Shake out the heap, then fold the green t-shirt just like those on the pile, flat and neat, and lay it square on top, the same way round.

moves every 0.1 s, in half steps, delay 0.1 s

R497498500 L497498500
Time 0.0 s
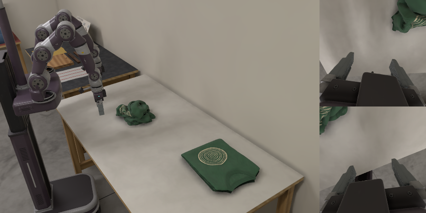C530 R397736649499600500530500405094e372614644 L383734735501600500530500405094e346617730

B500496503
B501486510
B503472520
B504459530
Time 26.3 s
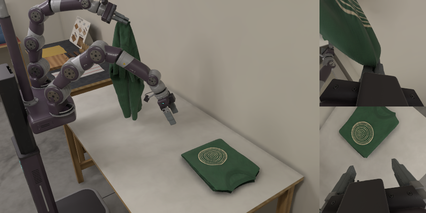C530 R505711577537593495487500401094e423624589 L450613671588547496541428556008e330598676

hold
hold
hold
L514500467494502500500
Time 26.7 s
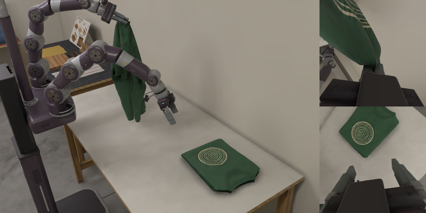C530 R505711577537593495487500401094e423624589 L449613671588547496541428556008e330598676

L530500434490506501500
L537504420489508499500
L532506421487508501500
L529508424487508501500
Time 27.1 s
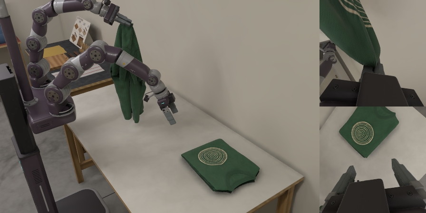C530 R505711577537593495487500401094e423624589 L457614655587547489544433560008e340601672

L523516429487508501500
L512538450490506501500
L499558472494504502500
L489572491498502504500
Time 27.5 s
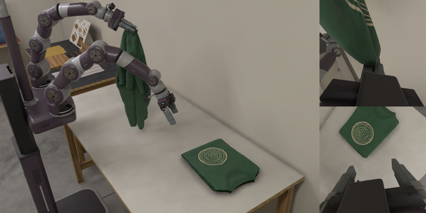C530 R505711577537593495487500401094e422624589 L461620644586547482547437562008e344603669

L486576505501500507500
L485580510502500509500
L485580510502500509500
L483580514502500509500
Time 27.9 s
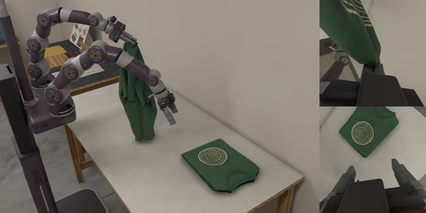C530 R505711577537593495487500401094e423624589 L459638645584552482551439561008e343604670

L479576521504498510500
L474572528505498512500
L471570533506498513500
L468568539506498513500
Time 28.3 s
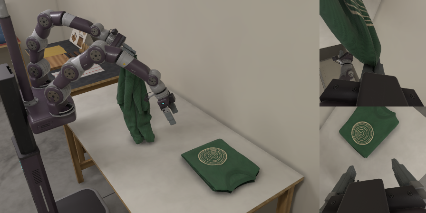C530 R505711577537593495487500401094e423624589 L455656650579559485555442560008e343604671

L466566543508498512500
L466562546508496512500
L464562547509496513500
L463560549509496513500
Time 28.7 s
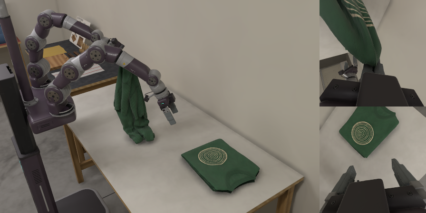C530 R505711577537593495487500401094e423624589 L449669658575566489558443558008e342605673

L461558550509496513500
L463556551509498513500
L463556551509498513500
L461556553508496515500
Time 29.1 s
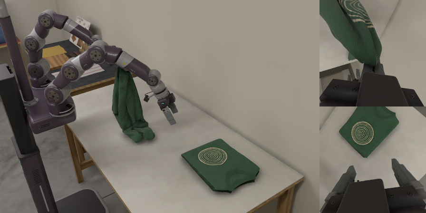C530 R505711577537593495487500401094e423624589 L442682669568573496562445555008e343606675

L460558551508496515500
L461558550506498513500
L463558549506498513500
L463558549506498513500
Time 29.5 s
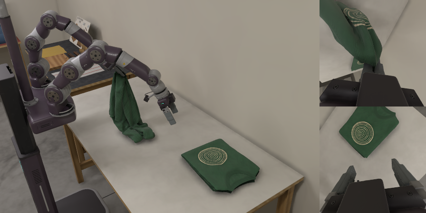C530 R505711577537593495487500401094e423624589 L435695680561579501567448554008e345608678

L463560549506498516500
L463560549506498516500
L461560547505498514500
L461560547505498514500
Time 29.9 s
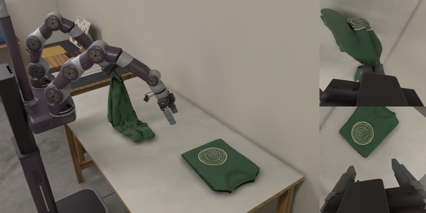C530 R505711577537593495487500401094e423624589 L426711691551586505572455553008e349611682

L461560547503498516500
L461560547504498517500
L461560547503500516500
L461560547503500516500
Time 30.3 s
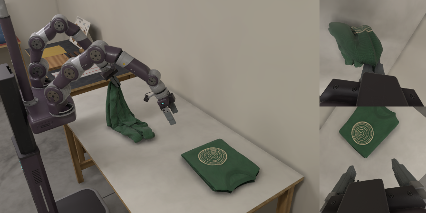C530 R505711577537593495487500401094e423624589 L419725701540591508576462552008e355617687

L460558548502498517500
L460558548500498516500
L460556548500500516500
L460556548500500516500
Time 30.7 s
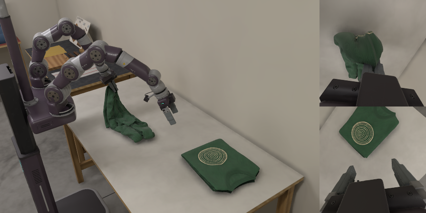C530 R505711577537593495487500401094e423624589 L411738711528595509580471553008e360624694

L460554548499498514500
L460554548499498511500
L458552550499500511500
L460550551498500513500
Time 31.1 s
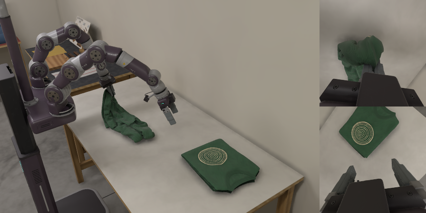C530 R505711577537593495487500401094e423624588 L405749720520598508582479553008e364632703

L460550551499500511500
L460548551498500510500
L461548553498500510500
L459546554498500510500
